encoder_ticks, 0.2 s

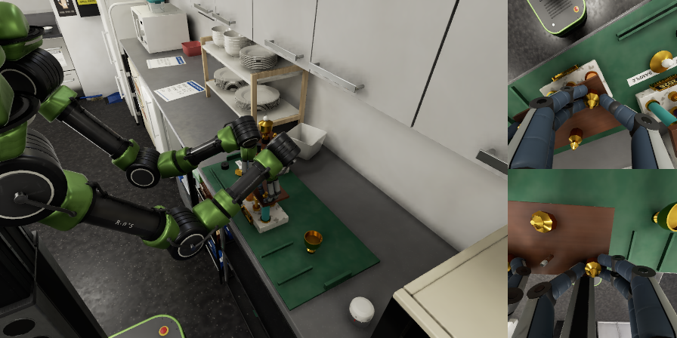R joints -10 31 85 42 -109 108, 618 -60 1158, 0 -1 -100, 14 -99 1, 16, tips 0 -18 145, 12 16 146, -12 15 147. L joints -23 30 87 -41 -105 -115, 619 64 1158, -1 0 -100, 54 84 0, 16, tips 0 18 144, 12 -15 146, -12 -16 146. Torso joints 827. Base. Camera 241 -701 1856, 36 70 -62, 89 -46 -1
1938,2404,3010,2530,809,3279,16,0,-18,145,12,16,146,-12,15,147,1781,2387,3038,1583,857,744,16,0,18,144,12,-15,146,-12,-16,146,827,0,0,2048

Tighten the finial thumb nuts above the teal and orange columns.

1924,2340,3116,2404,991,3581,0,0,-9,142,12,10,144,-12,9,145,1804,2330,3132,1741,1025,435,1,0,12,142,12,-9,144,-12,-10,144,827,0,0,2048
